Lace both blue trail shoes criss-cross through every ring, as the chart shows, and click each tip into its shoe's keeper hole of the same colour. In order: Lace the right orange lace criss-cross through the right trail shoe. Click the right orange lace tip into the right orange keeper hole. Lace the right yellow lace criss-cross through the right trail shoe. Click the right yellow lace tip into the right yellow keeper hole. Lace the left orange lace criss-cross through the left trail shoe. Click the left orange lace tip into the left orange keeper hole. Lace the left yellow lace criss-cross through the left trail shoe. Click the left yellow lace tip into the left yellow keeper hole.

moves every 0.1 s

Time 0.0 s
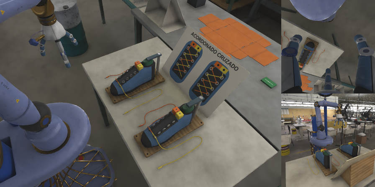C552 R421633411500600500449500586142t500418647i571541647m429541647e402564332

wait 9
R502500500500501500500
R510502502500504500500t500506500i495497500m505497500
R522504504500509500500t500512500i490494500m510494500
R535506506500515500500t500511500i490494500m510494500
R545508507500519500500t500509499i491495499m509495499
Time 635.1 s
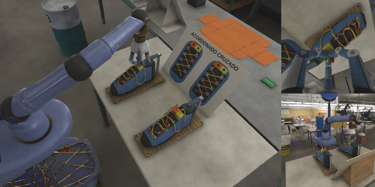C552 R504669434500600500417500555000t500492632i508504633m494504632e451617373

hold
R500500500
R500501499
R500503499
R500504499
R500506500
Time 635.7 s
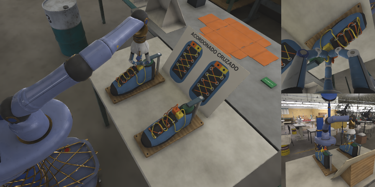C552 R504669434501600500417500555000t500492632i508504633m494504632e451617372

R500507500
R500508500
R500507500
R500506500
R500507500
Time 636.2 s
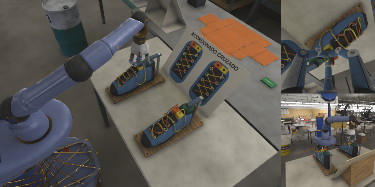C552 R504671434501600500417501555000t500492632i508504632m494504632e452618372

R500507500
hold
R500507500
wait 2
R500504500
R500500500
R500498500
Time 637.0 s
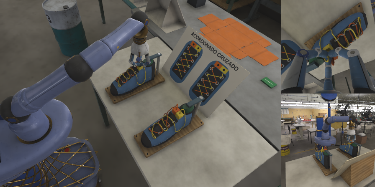C552 R504671434501600500417500555000t500492632i508504633m494504632e451618372

R500497500
hold
R499497500
hold
hold
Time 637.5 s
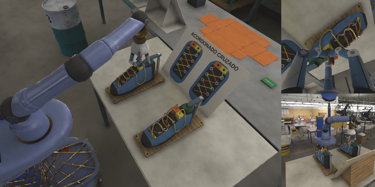C552 R504670434500600500417500555000t500492633i508504633m494504633e451617372

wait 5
R499496500
hold
hold
hold
R499495499500500501500
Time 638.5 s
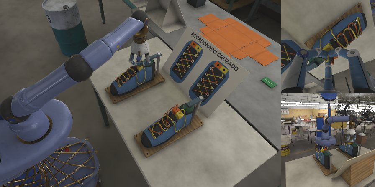C552 R504670434501600500417500555000t500492633i508504633m494504633e451617372

R499492499
R499491499
R499493499
R500497500
hold
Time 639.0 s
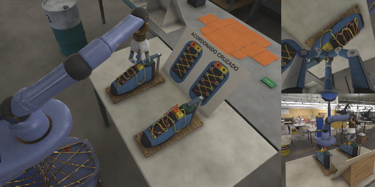C552 R504667433500600500417500555000t500492633i508504633m494504633e451617373

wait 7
R500501500
hold
hold
hold
R500502500
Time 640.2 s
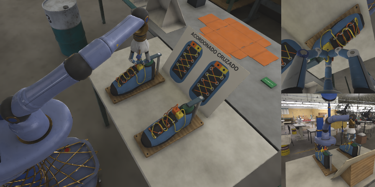C552 R504667433500600500417500555000t500492633i508504633m494504633e451617373

R500503500
R500504499
R500504499
R500504500
R500505500
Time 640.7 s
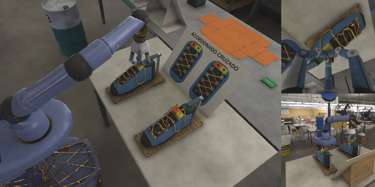C552 R504669434500600500417500555000t500492633i508504633m494504633e451617373

R500506499
R500507499
R500507499
R500507500
R500507500
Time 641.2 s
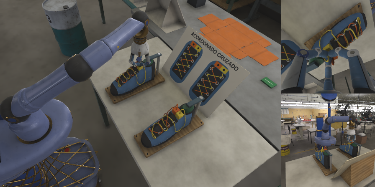C552 R504671434500600500417500555000t500492632i508504633m494504632e451618372

R500507500
R500507499
hold
hold
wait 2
R500504500
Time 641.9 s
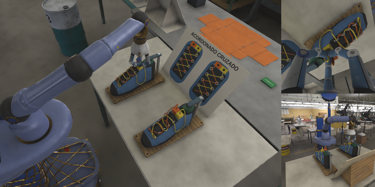C552 R504671433500600500417500555000t500492632i508504632m494504632e451618372

R500500500
R500498500
R499497500
hold
hold
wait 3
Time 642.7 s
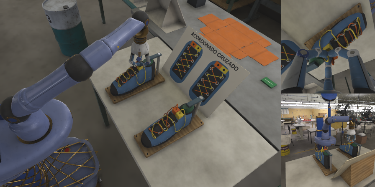C552 R504671434500600500417500555000t500492633i508504633m494504633e451617372

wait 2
R500498499
R500499499
Rt500510492i486493488m513492488
Rt500500497i496499495m502498495
Rt500493500i504503499m494503499
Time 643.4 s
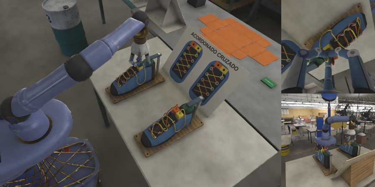C552 R504671433500600500417500555000t500492632i508504633m494504632e451617372

Rt500492500i506504500m492504500
Rt500493501i506504501m492504501
Rt500498500i503502501m496502501
hold
R499499500t500501500m501500500
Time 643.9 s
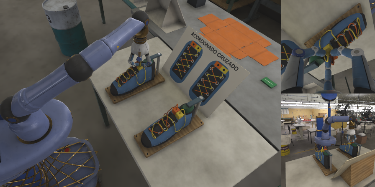C552 R504670433500600500417500555016t500484632i514508633m486508632e451617372

R500492500
R500485500
R500479500
R499475500
R493467497
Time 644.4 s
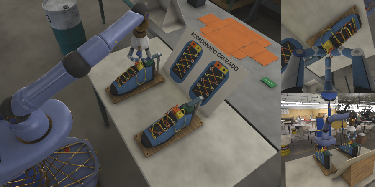C552 R504661433500600500417500555015t500484632i514508633m487508632e450616375

R486462492t500497500i502502500m497501500
R475464485t500491500i507504500m492504500e490477479
R467469481t500486500i512507500m488507500e485472468
R463471478t500485503i515508504m485508504e480470466
R463473478t500487507i513507507m487507507e478472470
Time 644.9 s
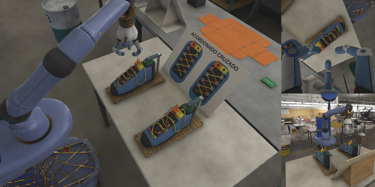C552 R489643425501600500417501555046t500469634i527515635m473515635e442603364

R468477481t500492506e480477476
R476482486t500496503e484484484
R486490493t500497502m499501501
Rt500499500
R500500499499500501500
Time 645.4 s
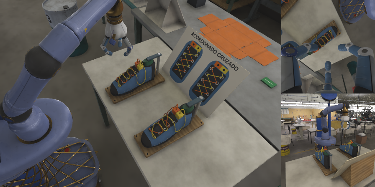C552 R480637420500600500417500555059t500462640i532518639m467519639e434595356

Rt500501499
hold
hold
hold
hold
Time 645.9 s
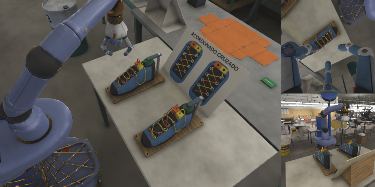C552 R480637420500600499417500555059t500463639i532518639m467519639e435596356

hold
hold
hold
hold
hold
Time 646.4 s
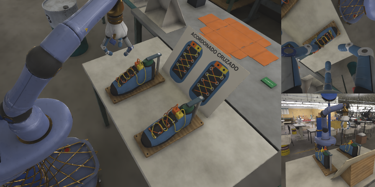C552 R480637420500600499417500555059t500463639i532518639m467519639e435596356

done
